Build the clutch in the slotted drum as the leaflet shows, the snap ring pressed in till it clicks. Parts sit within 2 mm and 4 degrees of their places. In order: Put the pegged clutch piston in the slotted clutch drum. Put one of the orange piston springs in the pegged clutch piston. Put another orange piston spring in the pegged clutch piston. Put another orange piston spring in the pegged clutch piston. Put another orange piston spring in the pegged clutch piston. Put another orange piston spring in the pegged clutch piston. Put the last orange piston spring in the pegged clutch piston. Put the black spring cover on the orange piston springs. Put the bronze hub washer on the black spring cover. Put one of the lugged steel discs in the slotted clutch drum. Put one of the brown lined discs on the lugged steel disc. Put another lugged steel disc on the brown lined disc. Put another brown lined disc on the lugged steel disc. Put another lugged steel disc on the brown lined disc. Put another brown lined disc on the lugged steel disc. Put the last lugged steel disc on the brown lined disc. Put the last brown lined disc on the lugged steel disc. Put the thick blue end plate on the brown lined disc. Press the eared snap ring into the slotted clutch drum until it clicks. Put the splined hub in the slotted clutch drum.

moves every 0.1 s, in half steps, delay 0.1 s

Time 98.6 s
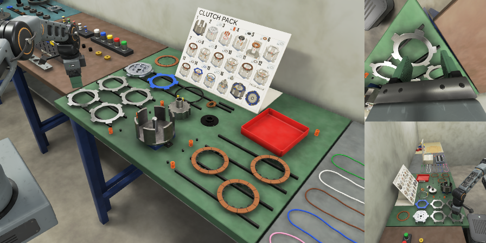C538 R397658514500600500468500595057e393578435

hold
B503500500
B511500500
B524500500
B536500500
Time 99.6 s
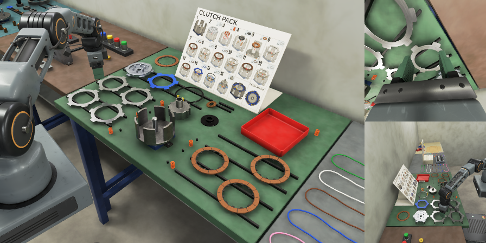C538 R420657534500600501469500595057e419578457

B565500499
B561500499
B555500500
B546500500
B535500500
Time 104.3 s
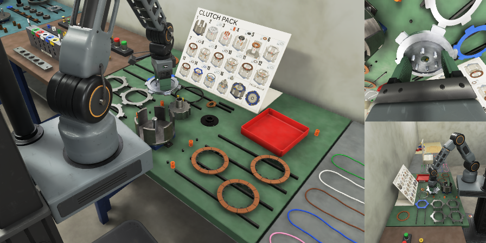C538 R485647492500600500469500595067e460533442

R530486441
R521490461
R512494482
hold
hold
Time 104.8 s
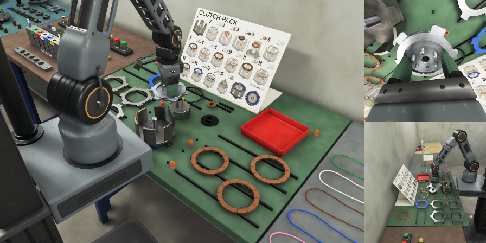C538 R490645482500600500469500595067e461530436

R499500502
hold
B498500500
B489500500
B474500500
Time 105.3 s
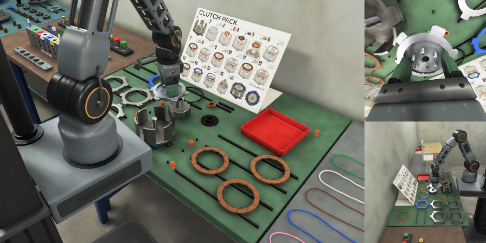C538 R489646482500600500469500595067e460530435

B459500500
B453500500
B456500500
B467500500
B484500500
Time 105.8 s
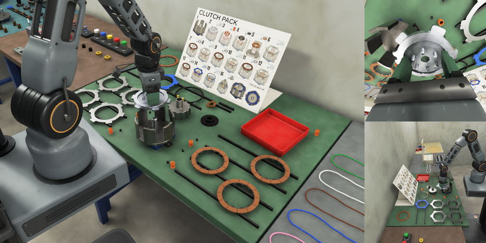C538 R472646468500600500469500595067e444530422

hold
hold
hold
hold
hold
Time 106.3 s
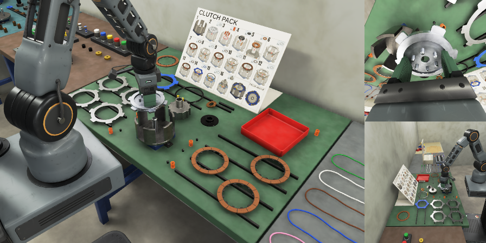C538 R472646467500600500469500595067e443530421

hold
R500500500
hold
hold
hold
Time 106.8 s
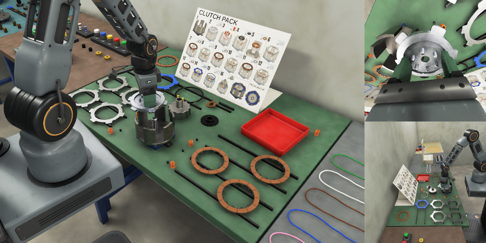C538 R472646467500600500469500595067e444530421

hold
hold
R508500481
R515502460
R524504440
R528506431
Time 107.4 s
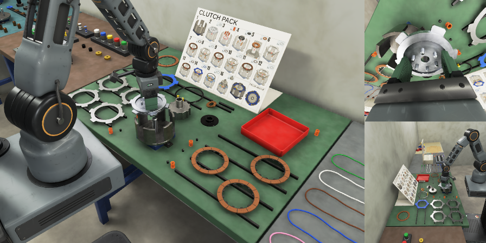C538 R475647460500600500469500595067e445529418

R525506441
R516504458
R507502479
hold
hold
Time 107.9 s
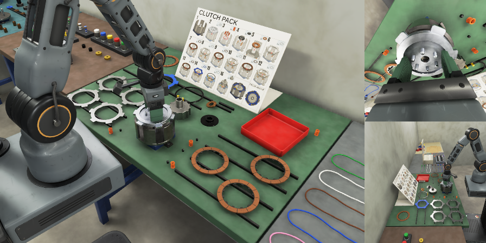C538 R479648451500600500469500595067e446528414

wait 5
R502500501
R502504501
R502508501
R502508501
R500508500
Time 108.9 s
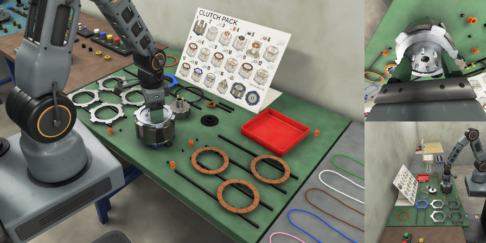C538 R479649451500600500469500595067e447529415

R500510500
R500510500
R500508500
R500510500
R500510500
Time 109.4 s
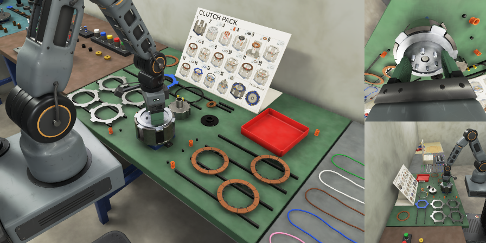C538 R479652451500600500469500595067e449530417

R500508500
R500508500
R500510500
R500510500
R500508500
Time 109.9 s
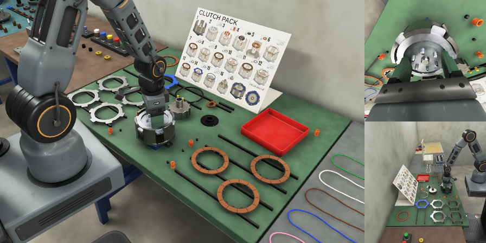C538 R479655451500600500469500595067e450531419

R500508500
R500510500
R500510500
R500510500
R500508500
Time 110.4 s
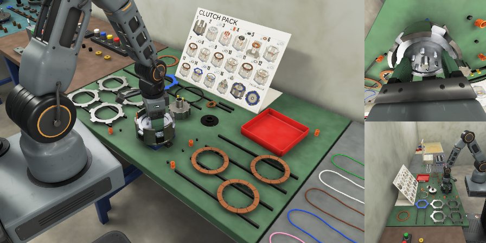C538 R479658451500600500469500595067e452533421

R500508500
R500510500
R500510500
R500508500
R500508500
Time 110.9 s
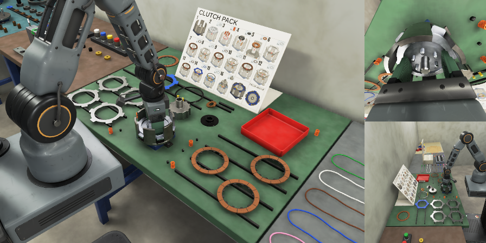C538 R479661451500600500469500595067e454535423

R500510500
R500510500
R500508500
R500508500
hold
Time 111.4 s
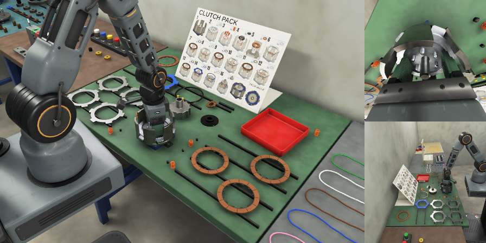C538 R479664451500600500469500595067e455536425

hold
R500498500500500500490
R500498500
hold
hold
hold
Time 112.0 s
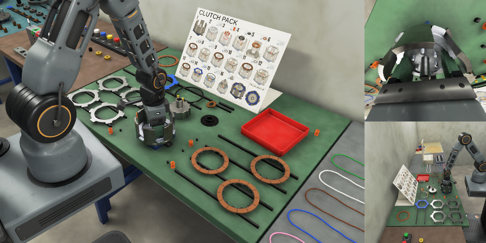C538 R479664451500600500469500595063e455537425

hold
hold
hold
R500480500
R500458500
R500430500
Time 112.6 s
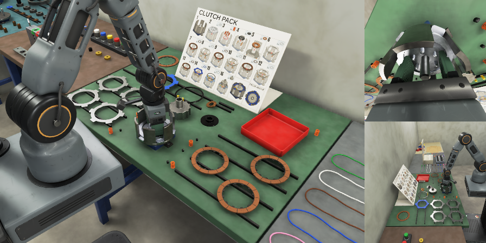C538 R479662451500600500469500595057e454536424

R500418509500500500467
R501438544500490500500
R501472582500480500500
R502496606498476499500
R502508610500474500500
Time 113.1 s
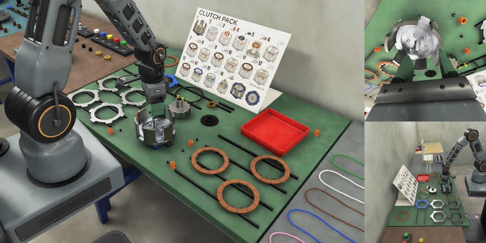C538 R479647463500600500460500592053e447532422

R502522606502474501500
R502536601502476501500
R502550588500482500500
R501556573500486500500
R501548553502488501500
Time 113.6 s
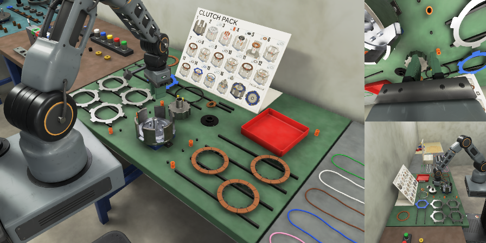C538 R479654486500600499444501583024e451542436

R501534535503490499500
R500516516
hold
hold
hold
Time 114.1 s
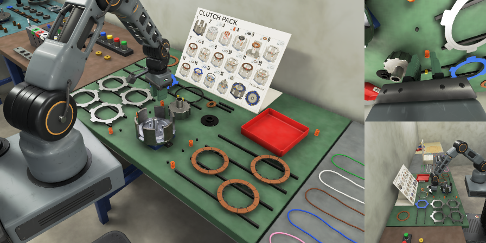C538 R479662495500600500438500579024e452549443

R503514504
R504526509
R504532509
R503528506
R501526503
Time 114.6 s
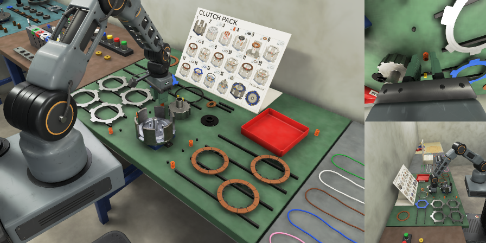C538 R480667496500600500438500579024e454554446

R501522503
R500512500
hold
hold
R500500500500500500484
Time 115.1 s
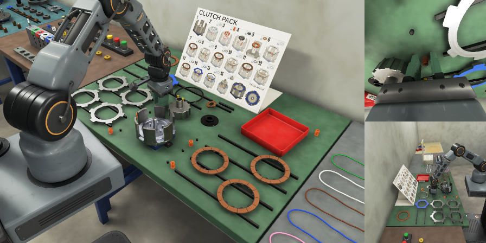C538 R480670496500600500438500579024e454555447

hold
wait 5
R500500500500500500496
hold
hold
R501480498
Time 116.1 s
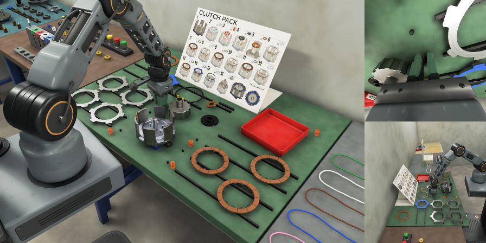C538 R480670496500600500438500579012e454556447

R500458491
R494440465500506500500
R487436436499514502500
R485434419499518502500
R483438409500518500500
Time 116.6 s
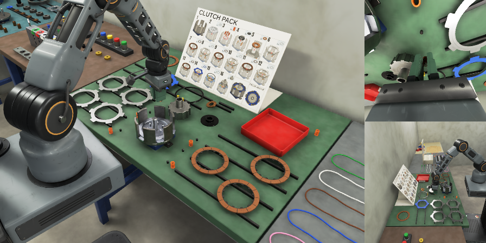C538 R478658487500600500443500582012e450542436

R484444405500520500500
R481450401499522502500
R479470395497524501500
R480492394498522499500
R484520405500518500500
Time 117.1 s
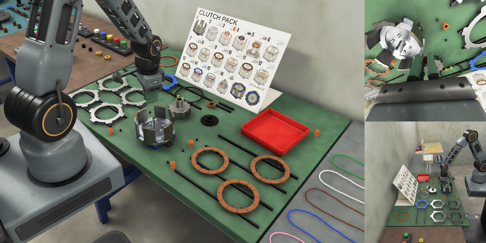C538 R474646462500600500460500592012e443528417

R488542425499516502500
R493550458
R496542486498504499500
R498524499
R500508500
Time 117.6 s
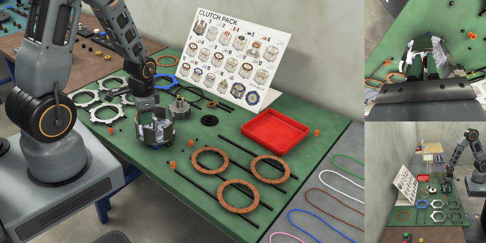C538 R471656449500600500469500595012e447530419

hold
hold
hold
R500504500
R500508500
R500510500
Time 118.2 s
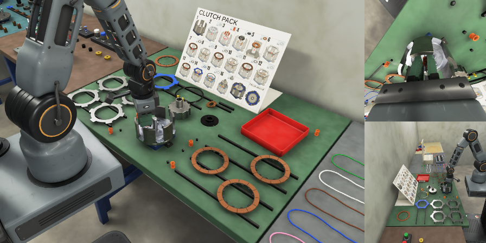C538 R471657449500600500469500595012e448531419

R500510500
R499510497
R501510498
R500510500
R498510499
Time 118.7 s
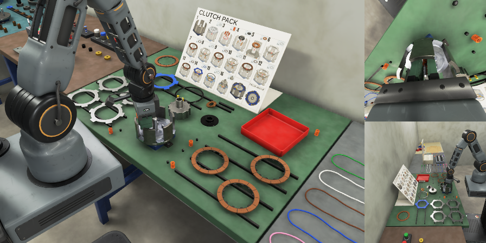C538 R471659449500600500469500595012e449532421

R500510500
R500508500500500500510
R500506500500500500506
hold
hold
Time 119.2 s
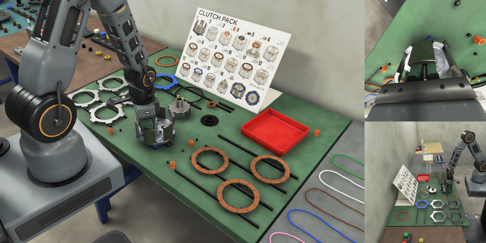C538 R471661449500600500469500595012e450533422

hold
hold
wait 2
R500496500
R500482500
R500462500500500500506
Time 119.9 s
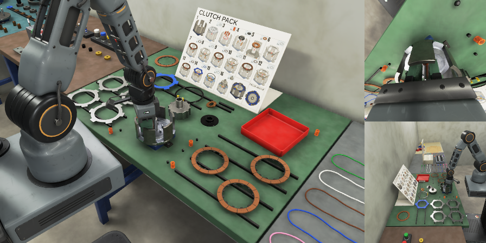C538 R471660449500600500469500595018e449532421

R505438498
R518426496499498502500
R551450487497492505500
R581484480497488510500
R599504477496488511500
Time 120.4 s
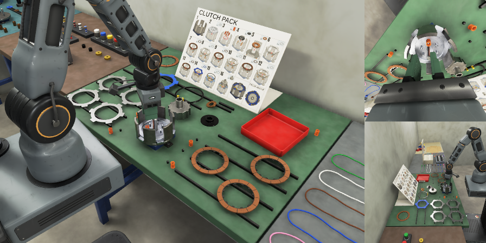C538 R481647446496600499464500593024e447528412

R600508475495488509500
R588516477496488507500
R577530480496488507500
R563550484496490507500
R550562488496492503500
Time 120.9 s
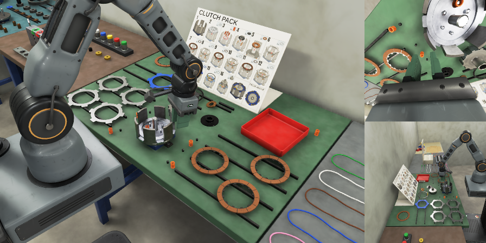C538 R502653441488599495455499589024e464537415

R536554492497496501500
R523538495499498502500
R511518497500498500500
hold
R500500500
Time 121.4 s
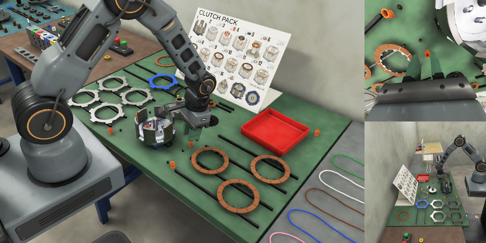C538 R508662439488599494453500588024e471543418

hold
R502502501
R502510505
R503520511
R503526511
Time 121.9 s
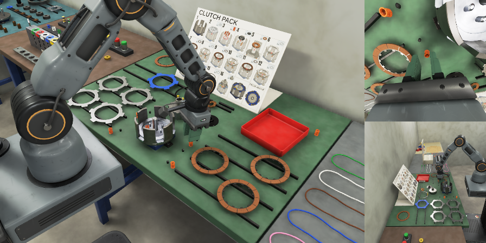C538 R508664440488599494453500588024e473545419

R502526505
R501522503
R500518500
R500510500
R500504500
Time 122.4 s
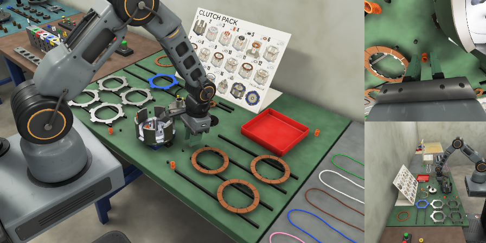C538 R509669441488599494453500588024e475548421

hold
R500500500500500500484
hold
hold
hold
hold
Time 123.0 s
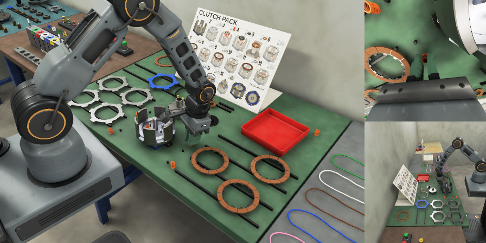C538 R509670441488599494453500588012e475548421

hold
R500500500500500500496
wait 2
R499482502
R496460503500498500500
R486438508500488500500
R474428513499478502500
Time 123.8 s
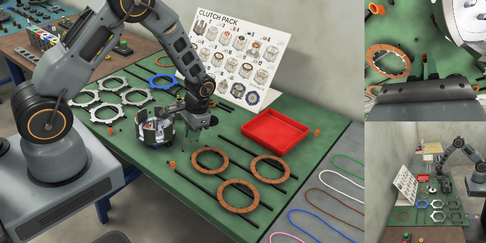C538 R508662442488599493450500586012e471544419

R464426519499472502500
R462434520500472500500
R464452519500470500500
R470468518500468500500
R469482520499466502500
